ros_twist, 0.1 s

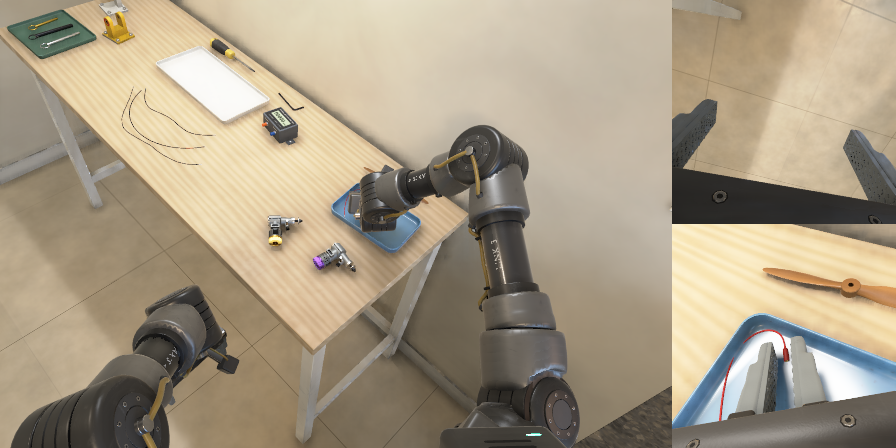R 577 -637 19, 48 -63 -60, -79 -61 0, 14. L 536 -50 35, 0 0 -100, 0 100 0, 110. Camera 173 109 920, 35 -53 -77, -77 -63 9

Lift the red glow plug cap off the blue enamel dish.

right_twist: {linear: {x: -0.013, y: 0.004, z: 0.000}, angular: {x: 0.00, y: 0.00, z: 0.00}}
right_gripper: {position: 0.014}
left_twist: {linear: {x: 0.000, y: 0.000, z: 0.000}, angular: {x: 0.00, y: 0.00, z: 0.00}}
left_gripper: {position: 0.110}
